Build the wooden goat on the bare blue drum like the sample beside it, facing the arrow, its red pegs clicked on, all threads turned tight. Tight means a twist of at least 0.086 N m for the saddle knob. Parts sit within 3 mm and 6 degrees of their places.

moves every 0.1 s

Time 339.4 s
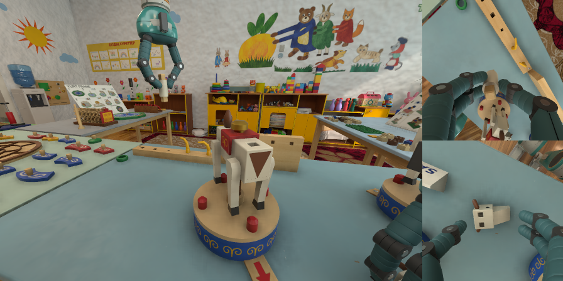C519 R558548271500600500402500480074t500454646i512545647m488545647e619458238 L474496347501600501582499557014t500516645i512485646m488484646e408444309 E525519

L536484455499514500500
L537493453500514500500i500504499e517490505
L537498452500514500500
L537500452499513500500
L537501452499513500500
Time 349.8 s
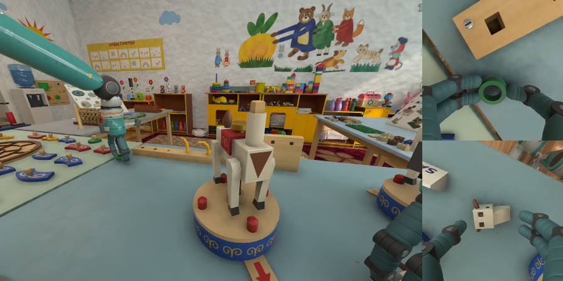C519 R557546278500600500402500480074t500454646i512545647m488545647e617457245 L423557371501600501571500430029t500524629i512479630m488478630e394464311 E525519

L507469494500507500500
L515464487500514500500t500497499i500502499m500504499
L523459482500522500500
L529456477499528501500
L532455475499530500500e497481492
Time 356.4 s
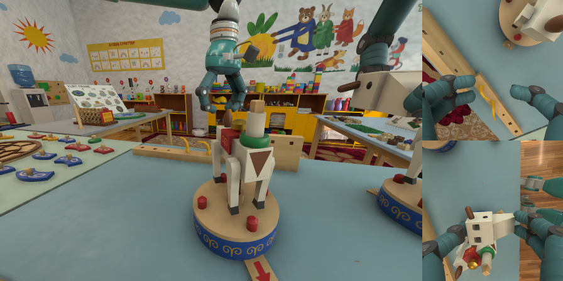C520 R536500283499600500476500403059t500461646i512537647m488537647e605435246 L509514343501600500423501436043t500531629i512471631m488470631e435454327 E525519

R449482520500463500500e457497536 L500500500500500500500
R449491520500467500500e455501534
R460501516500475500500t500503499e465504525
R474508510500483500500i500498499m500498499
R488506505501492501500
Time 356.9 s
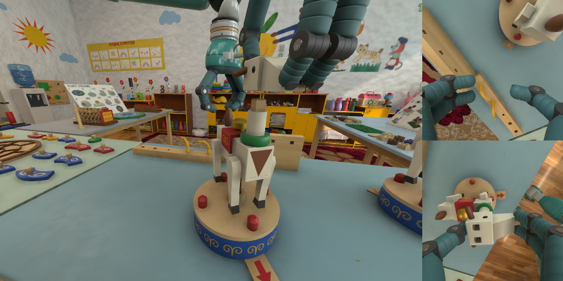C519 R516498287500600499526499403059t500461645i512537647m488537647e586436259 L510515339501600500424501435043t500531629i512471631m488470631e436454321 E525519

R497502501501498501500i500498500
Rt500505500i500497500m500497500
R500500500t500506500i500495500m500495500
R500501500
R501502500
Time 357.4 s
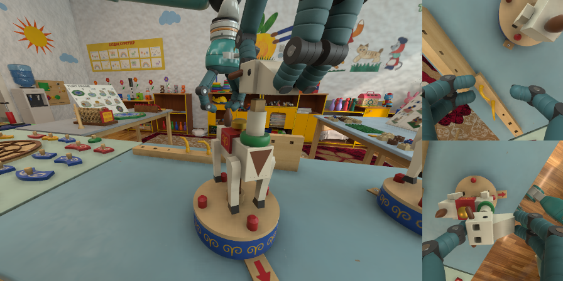C519 R516499287499600500527500404058t500462646i512537647m488537647e586436260 L510515339501600500424501435043t500531629i512471631m488470631e436454321 E525519

R501504499499501501500t500504500i500497500m500497500
R500506499t500503500
R500509500i500498500m500498500
R500510500t500502500
R500509500
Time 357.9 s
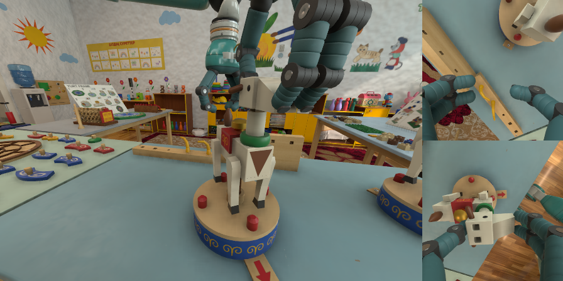C519 R516503287499600499526499403059t500461646i512537647m488537647e587439260 L510515339501600500424501435043t500531629i512471631m488470631e436454321 E525519

R500505500
Rt500504499
hold
hold
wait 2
Lt500502502i500498502m500498502
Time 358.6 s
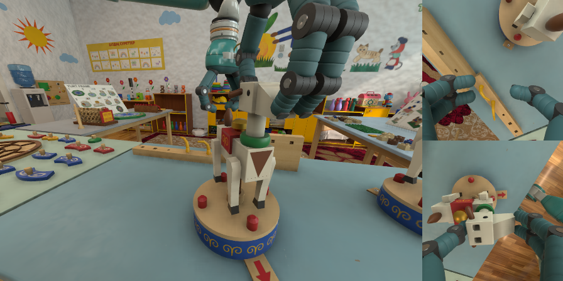C519 R516504287499600499526499403059t500462646i512537647m488538647e587439261 L510515339501600500424501435043t500531630i512471631m488470631e436454322 E525519

Lt500510510i500489510m500489510
Lt500525516i500472516m500473516
Lt500533515i500466514m500467514
Lt500531507i500471507m500471507
Lt500521500
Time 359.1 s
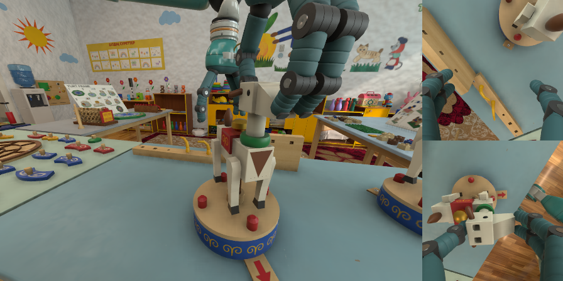C519 R516504287499600499526499403059t500462646i512537647m488538647e587439261 L510515339501600500424501435117t500567647i512433648m488433648e436454322 E525519

Lt500511498i500490499m500490499
Lt500505499
hold
hold
Rt500501500i500499500m500499500 L497505507500491500500t500489500i500509500m500508500
Rt500501500i500499500m500499500 L494510515501481500500t500488500i500512500m500512500
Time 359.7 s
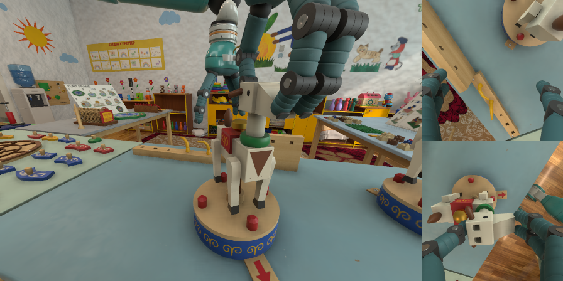C519 R516504287499600499526500403059t500461646i512538647m488538647e587439261 L509516341501600501430501428121t500569646i512431647m488431647e436455322 E525519

R500501500t500498500i500502500m500502500 L492514519501477500500t500489500i500511500m500511500
R500499500t500497500i500503500m500503500 L492514520500476500500t500492499i500510499m500510499
R500491500t500496500i500505500m500505500 L493514520500475500500t500494500i500511500m500511500
R500481500t500495500i500505500m500505500 L493514519500476500500t500494500i500511500m500511500e501502500
R501478500t500497500 L492514519501476500500t500494500i500512500m500512500e503503501
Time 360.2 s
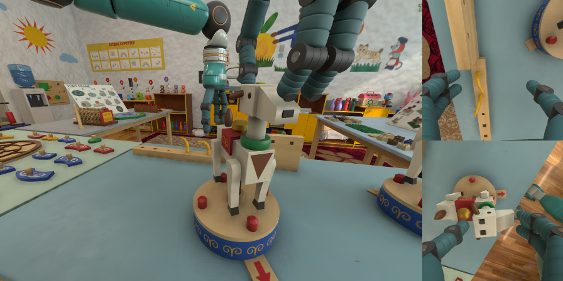C520 R515498291499600499524500403069t500456646i512542647m488543647e585437263 L505523356500600501469501405091t500557646i512448647m488448647e435457327 E525519

R502479499500501500500 L493513520501476500500t500493500i500512500m500511500
R513482492500507500500 L492516520500476500500t500493500i500512500m500511500
R527482486500515499500e523485479 L493515519501478500500t500492500i500512500m500512500
R541487478500522499500e535485468 L496518512501484500500t500492500i500512500m500512500
R550494473500527500500e543491460 L498520506500492500500t500491500i500512500m500512500
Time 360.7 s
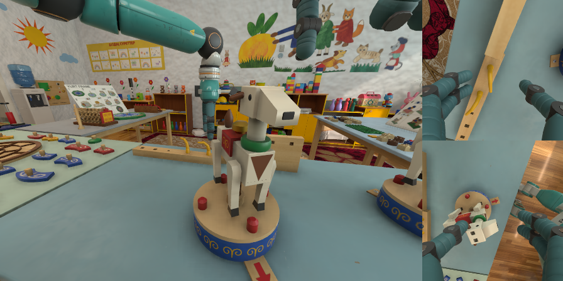C519 R529489286499600500500500400070t500456646i512543647m488544647e595429257 L499533367500600501508501400063t500546646i512465647m488465647e435461328 E525519

R553502472500529500500 L499515502500497501500t500491500i500512500m500512500
R550505474500528499500 L500503501t500491500i500512500m500512500
R540508478499523499500 Lt500488500i500513500m500513500
R528508484499516499500 Lt500488500i500506500m500506500
R515505492500509499500 Lt500487500i500506500m500506500
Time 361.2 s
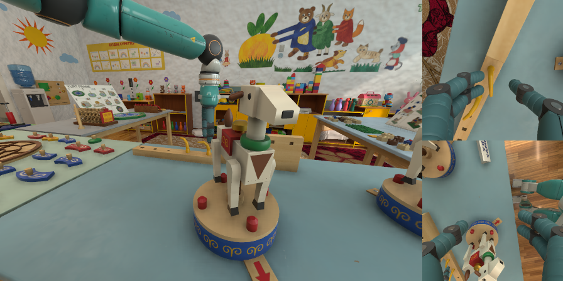C519 R552493268500600501458500409070t500456646i512543647m488544647e615432229 L501536361499600501509502400032t500530646i512481647m488480647e438464323 E525519

R505502498e502497494 Lt500487500
Lt500496499i500504499m500504499
Lt500487495i500511496m500512496
L500502500t500497499i500502499m500502499
L500507500t500489497i500506498m500506498
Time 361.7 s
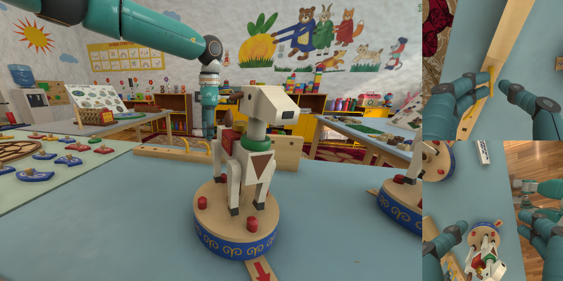C519 R551492274500600501458501409070t500456646i512543647m488544647e615430235 L499535367499600501510502400011t500517644i512488645m488488645e436463329 E525519

L500514500t500502502i500495502m500495502
L500517500t500500501i500499501m500499501
L500516501t500503502i500495502m500495502
L500515501
L500514500t500499501i500499501m500499501
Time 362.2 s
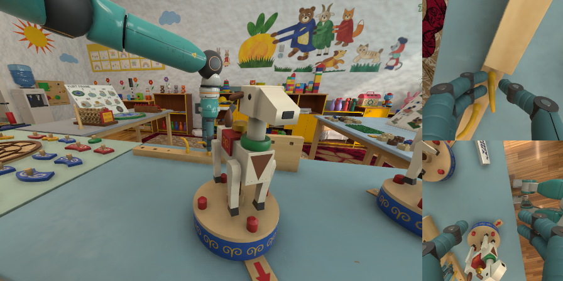C519 R551492274500600501458501409070t500456646i512543647m488544647e615430235 L499544368499600501510501400015t500517645i512485647m488484647e437467329 E525519

L500514500500500499500t500498499i500503499m500503499
L500514500t500497500i500504500m500504500
L500508500t500495500i500505500m500506500
L500502500i500504500
Lt500496500i500505500m500505500
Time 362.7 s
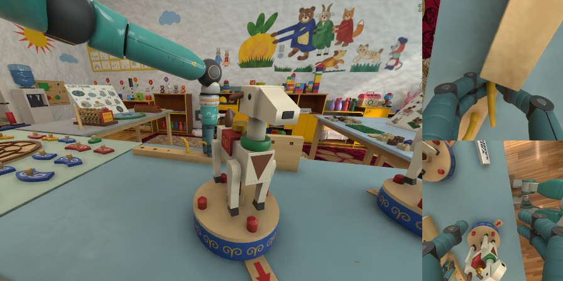C519 R551492274500600501458501409070t500456646i512543647m488544647e615430235 L499548368500600501510501400005t500512645i512489647m488489647e437470329 E525519

Lt500495500i500505500m500503500
Lt500501500i500502500m500501499
Lt500497499i500502499m500504499
Lt500497498m500504498
L500499500i500501499
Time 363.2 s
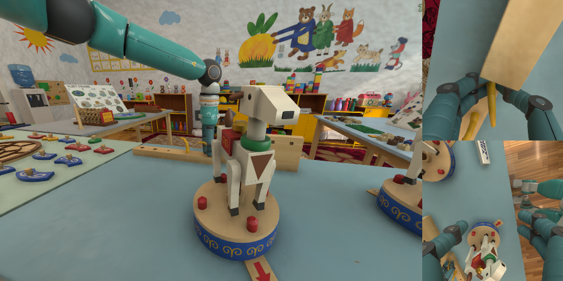C519 R551492274500600501458501409070t500456646i512543647m488544647e615430235 L499548368500600501510501400003t500511645i512491647m488491647e437470329 E525519

L500490500t500496499i500502499
L500479500
L500466500500504500500
L501455498500510501500
L501445495500515501500
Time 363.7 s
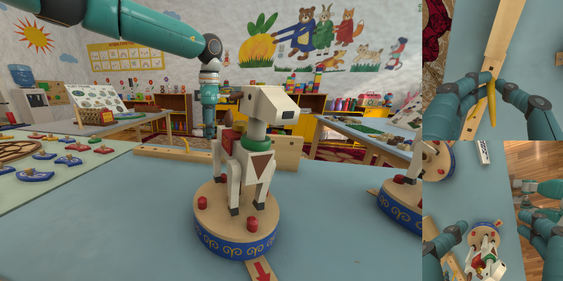C519 R551492274500600501458501409070t500456646i512543647m488544647e615430235 L499531367499600502500502400003t500511646i512491647m488491647e435463328 E525519

L502443487500519501500e493470496
L505450472500520501500e491472495
L508461455500520501500e491477495
L510469446500520500500
L510473443500520500500
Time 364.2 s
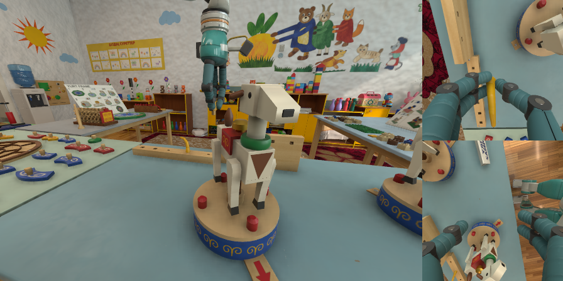C519 R552493268500600501457501410070t500456646i512543647m488544647e616432228 L505509339500600503461503408003t500511646i512491647m488490647e432451320 E525519

L510476441500519501500
L511477441500518501500
L511476441500519501500
L511476441500519500500e515481496
L511476441499519500500
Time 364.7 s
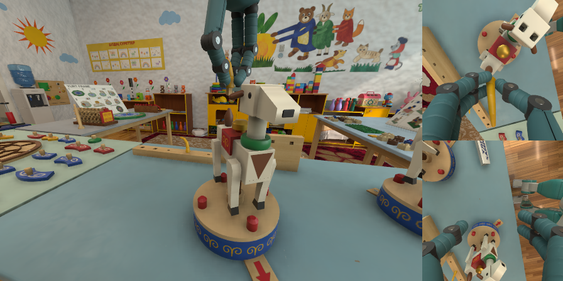C520 R551492271500600501456501410070t500456646i512543647m488544647e614431230 L510494311500600505430504429003t500511646i512491647m488490647e435441324 E525519

L510478444499518501500
L508488457500514501500
L506498471500509500500
L502502485499505500500
hold
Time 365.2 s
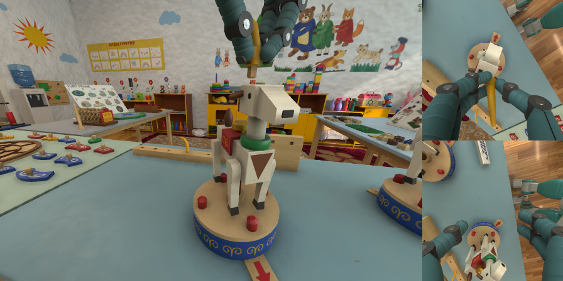C519 R552493268500600501457500410070t500456646i512543647m488544647e616432228 L513491289500600505418503443003t500511646i512491647m488490647e445437317 E525519

hold
L501500501
hold
L501502501499503500500
L502504501498506501500
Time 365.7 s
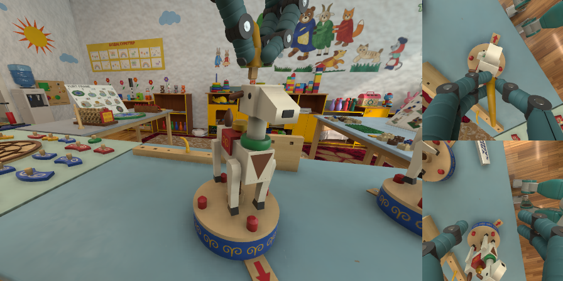C519 R552493268500600501457501410070t500456646i512543647m488544647e616432228 L514492289500600504416502446003t500511646i512491647m488490647e445438318 E525519

L501506501498505501500
L500508500
L500508500
L500508500e500500500
hold
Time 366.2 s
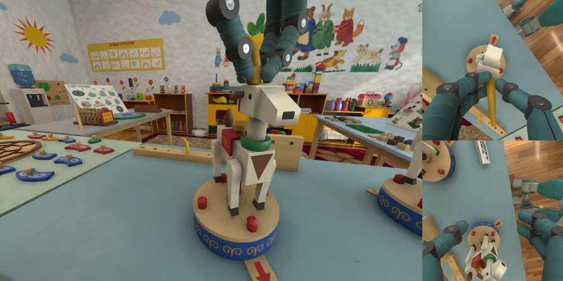C520 R551493271500600501456501410070t500456646i512543647m488544647e614431230 L513495293499600503414501450003t500511646i512491647m488490647e445439324 E525519

hold
hold
hold
Lm500502499
Lt500499500i500501500m500501500
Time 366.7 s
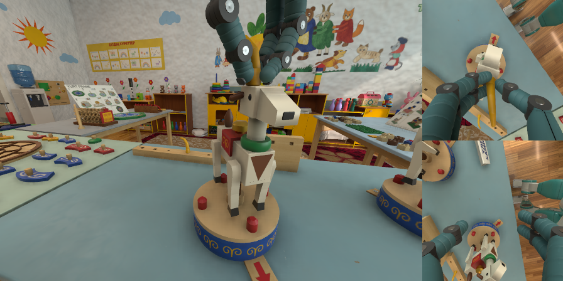C519 R551492274500600501458501409070t500456646i512543647m488544647e615430235 L512495296499600503415501448003t500511646i512491647m488490647e444438324 E525519

Lt500501500i500499500m500499500
Lt500502500i500498500m500498500
Lt500504500i500496500m500497500
Lt500505500i500495500m500495500
Li500495500
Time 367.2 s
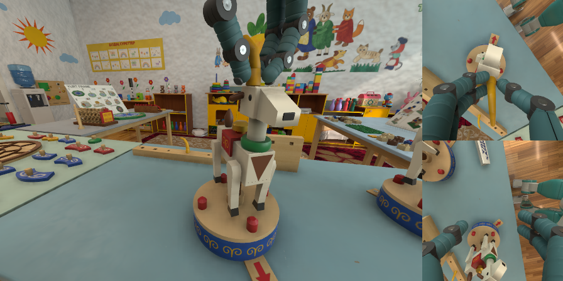C519 R551492274500600501458501409070t500456646i512543647m488544647e615430235 L512495296499600503415501448012t500516646i512487647m488486647e444438324 E525519

hold
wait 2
L500499500
L500492500
L500483499
L500478499
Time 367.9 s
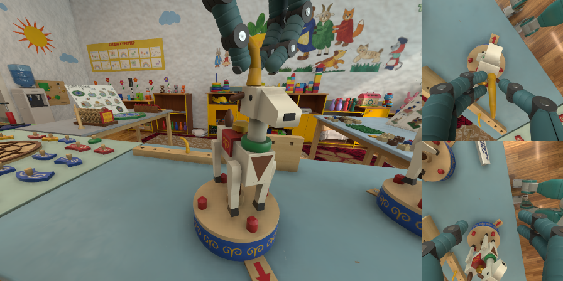C519 R551492274500600501458501409070t500456646i512543647m488544647e615430235 L513491295499600503415501448015t500517646i512484647m488484647e444437324 E525519

L500478499
L500480499
L499481500500498500500i500499500m500499500
L497483507500488500500
L494486514500477500500e489490495
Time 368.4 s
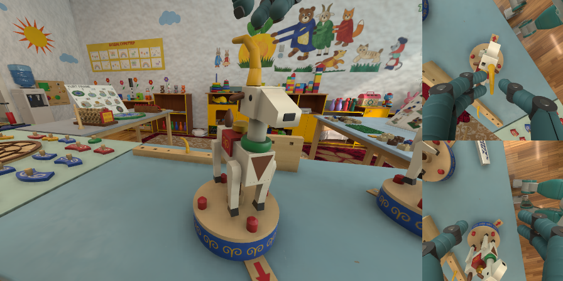C519 R551492274500600501458501409070t500456646i512543647m488544647e615430235 L512480296499600503419501441016t500517646i512484647m488484647e443432322 E525519

L491491521500467500500e485492495
L489495526500460500500e482495496
L489498528500457500500e482498497
L489498528501457500500e484498497
L488499528500457500500e485499497
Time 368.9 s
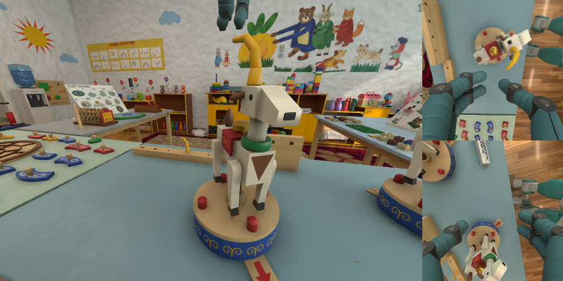C520 R551493271500600501456501410070t500456646i512543647m488544647e614431230 L507477308498600501478501402016t500517646i512483647m488484647e434430319 E525519

L489498528500457500500e486497496
L489499527500458500500e489497496
L489499527501458500500
L488499527501457500500
L488499527500457500500
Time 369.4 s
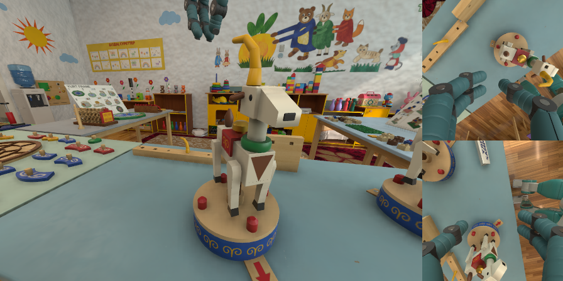C519 R551492274500600501458501409070t500456646i512543647m488544647e615430235 L500476325499600499559500419016t500517646i512483647m488484647e426429318 E525519

L489500528500457500500
L489500528501457500500e493498497
L488500527501457500500e495497497
L488500527501457500500e495499498
L489503526500457500500e496501499
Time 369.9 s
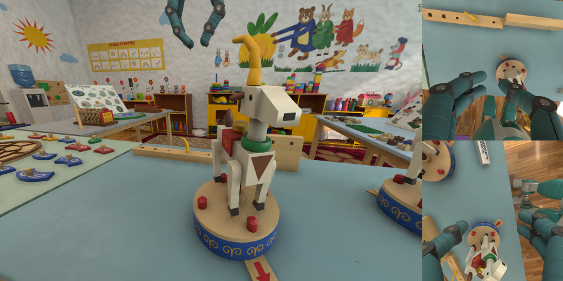C519 R552493268500600501457501410070t500456646i512543647m488544647e616432228 L495477335500600498599500488016t500517646i512483647m488484647e424431311 E525519

L490506524500457500500e496501499
L492511521501457500500e497502500
L493515518501457500500e497502500
L494521515500457500500
L495524513500457500500
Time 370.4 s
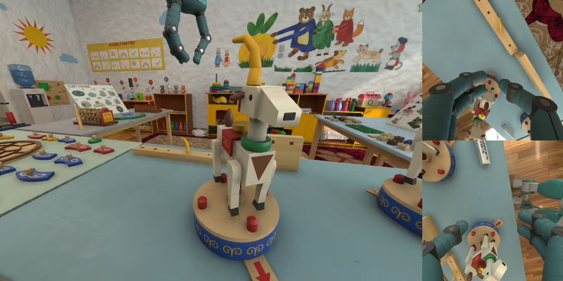C519 R552493268500600501457501410070t500456646i512543647m488544647e616432228 L490484346502600499576499565016t500517646i512483647m488484647e423432311 E525519

L495526512501457500500
L495527511501457500500
L495527511500457500500
L495527512500457500500e501504502
L496527512500457500500e503502502
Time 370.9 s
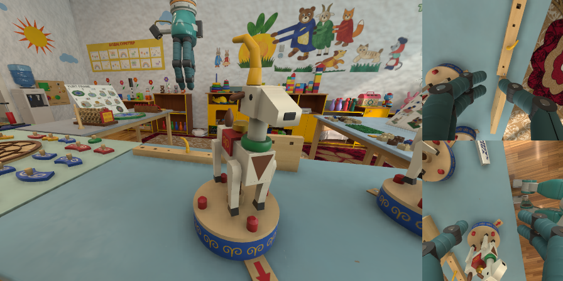C519 R552493268500600501457501410070t500456646i512543647m488544647e616432228 L488499353502600501503499600016t500517646i512483647m488484647e422436313 E525519

L496526511500457500500
L495527511500457500500
L495528512500457500500
L495527512500457500500
L496526512500457500500
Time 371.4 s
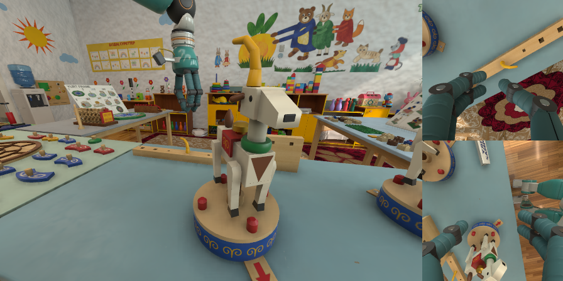C519 R551492274500600501458501409070t500456646i512543647m488544647e615430235 L483513366501600502429500570016t500517646i512483647m488484647e423438321 E525519

L495527512500457500500e509507505
L496526511500457500500e510506505
L496525511500458500500e509508505
L496524511501462500500e508509505
L496529507500473501500e508512505
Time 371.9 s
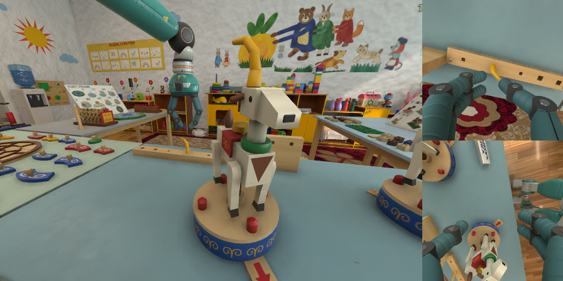C519 R551492274500600501458500409070t500456646i512543647m488544647e615430235 L480528372500600502400500498016t500517646i512483647m488484647e428443324 E525519

L499525504500486500500e507509504
L499515502500494500500e503507502
L500504500e500501500
Le499498499
L500501499500501500500
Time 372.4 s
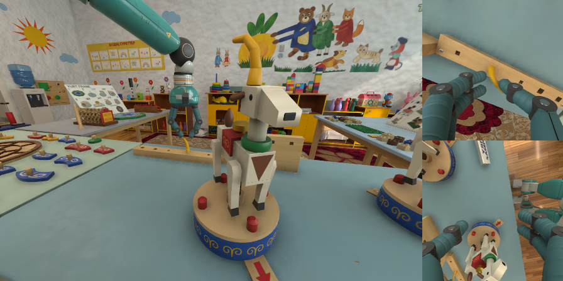C519 R552494268500600501457500410070t500456646i512543647m488544647e616432228 L482536367500600502401500485016t500517646i512483647m488484647e432447319 E525519

hold
L500500500
L500507500
L500514500
L500517500
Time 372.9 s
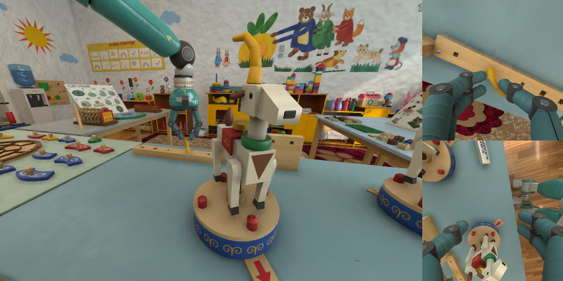C519 R552493268500600501457501410070t500456646i512543647m488544647e616432228 L482539367500600502401500486016t500517646i512483647m488484647e432448320 E525519

L499516500
L499515500
L500515500t500498499i500501499m500502499
L500515500i500502500
L500513500t500495500i500504500m500505500
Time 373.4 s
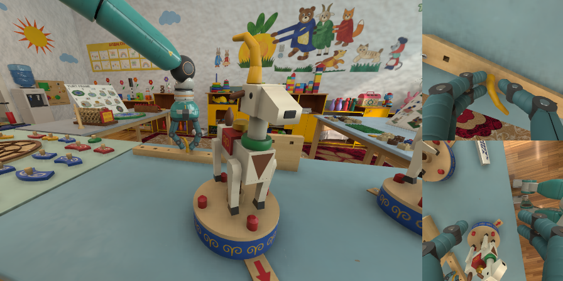C519 R552493268500600501457501410070t500456646i512543647m488544647e616432228 L482547367500600502401500486014t500516645i512484646m488485647e434453321 E525519

L500508500t500495500i500504500m500505500
Li500505500m500505500
Lt500495500i500505500m500506500
Lt500495500i500505500m500505500
Lt500499500i500501500m500501500
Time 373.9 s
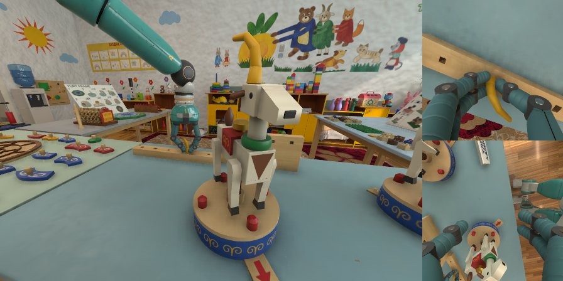C519 R552493268500600501457501410070t500456646i512543647m488544647e616432228 L482549367500600502401500486004t500511646i512489647m488490648e434454321 E525519

Lt500497498i500502499m500503498
hold
L500499500t500494498i500504499m500505499
L500491500i500504499m500504499
L502480499500501500500
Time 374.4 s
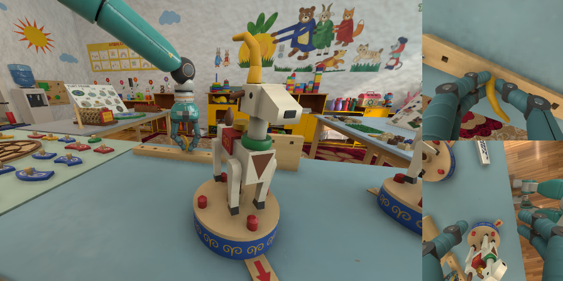C520 R551492271500600501456501410070t500456646i512543647m488544647e614431230 L482546372500600502401500488003t500510646i512490647m488491647e433452326 E525519

L513472495500504500500
L525468491500508500500
L538466486500512501500
L547465483500515501500
L550465480501517501500
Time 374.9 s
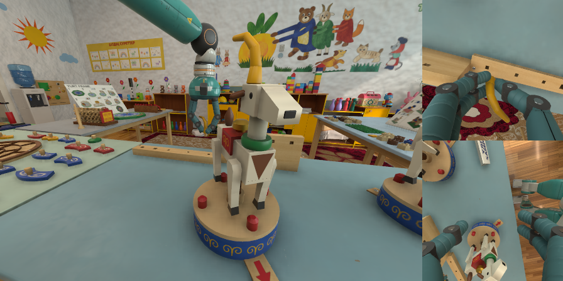C519 R552493268500600501457501410070t500456646i512543647m488544647e616432228 L501528360499600503400499507003t500510646i512490647m488491647e440445320 E525519

L548465476501517501500e530481495
L544466469500517501500
L540468462500518501500
L533473454500518501500
L527474449500517500500
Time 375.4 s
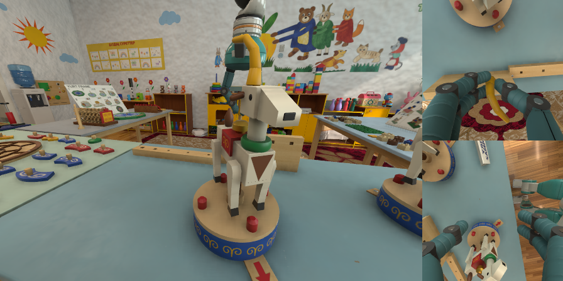C520 R551493271500600500456500410070t500456646i512543647m488544647e614431230 L522511343499600505409497541003t500510646i512490647m488491647e452434321 E525519

L519474445500517500500
L511474443500517500500
L500473443500517500500e496476487
L491473443500517501500e489475486
L485474444500517501500e486477486
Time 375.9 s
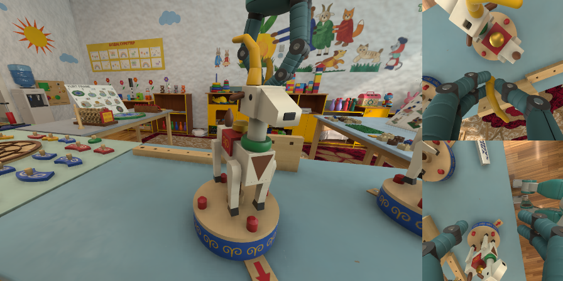C520 R551493271500600501456500410070t500456646i512543647m488544647e614431230 L523496311500600507427495569003t500510646i512490647m488491647e451421314 E525519

L483476448500516500500
L485486459500512500500
L490497473500508501500
L495501486
L499501496499501500500
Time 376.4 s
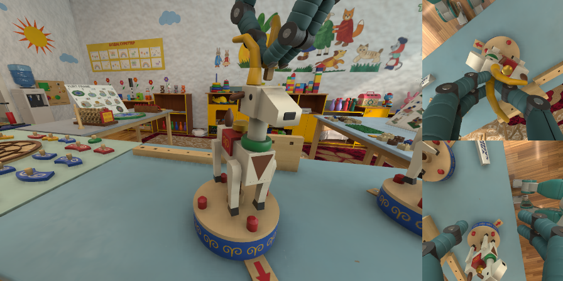C519 R552493268500600501457500410070t500456646i512543647m488544647e616432228 L518492290500600508439494579003t500510646i512490647m488491647e448415305 E525519

L500500500
hold
hold
L501501501498500499500
L501503502497501498500
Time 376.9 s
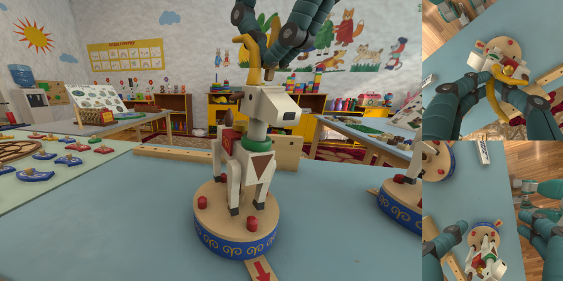C519 R552493268500600501457501410070t500456646i512543647m488544647e616432228 L518492291501600505439497579003t500510646i512490647m488491647e447416305 E525519

L501505502498501498500
L500507501
L500508501
L500508501
L500505500
